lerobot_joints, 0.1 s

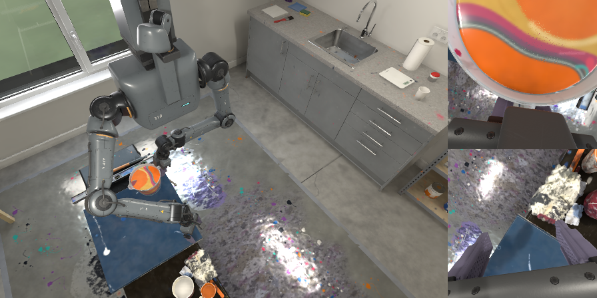R joints 62 34 -111 92 -38 -26 -84, 422 -141 224, 18 15 -97, 65 -76 0, 94. L joints 3 12 -92 112 3 -80 8, 63 -140 308, 5 -33 -94, -99 -15 0, 24. Torso joints 712. Base. Camera 888 -277 1535, -50 33 -80, 57 82 -1
{"right_j1.pos": 61.6, "right_j2.pos": 34.5, "right_j3.pos": -110.7, "right_j4.pos": 91.6, "right_j5.pos": -37.8, "right_j6.pos": -26.4, "right_j7.pos": -83.5, "right_grip.pos": 100, "left_j1.pos": 3.4, "left_j2.pos": 12.4, "left_j3.pos": -91.5, "left_j4.pos": 111.7, "left_j5.pos": 2.7, "left_j6.pos": -80.2, "left_j7.pos": 7.9, "left_grip.pos": 26, "t1.pos": 712.3, "forward.pos": 0.0, "left.pos": 0.0, "turn_left.pos": 0.0}

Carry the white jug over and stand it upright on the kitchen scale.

{"right_j1.pos": 61.6, "right_j2.pos": 34.5, "right_j3.pos": -110.7, "right_j4.pos": 91.5, "right_j5.pos": -37.7, "right_j6.pos": -26.4, "right_j7.pos": -83.6, "right_grip.pos": 100, "left_j1.pos": 4.2, "left_j2.pos": 13.5, "left_j3.pos": -92.4, "left_j4.pos": 112.8, "left_j5.pos": 3.2, "left_j6.pos": -78.1, "left_j7.pos": 8.4, "left_grip.pos": 2, "t1.pos": 712.7, "forward.pos": -0.2, "left.pos": 0.0, "turn_left.pos": 0.0}
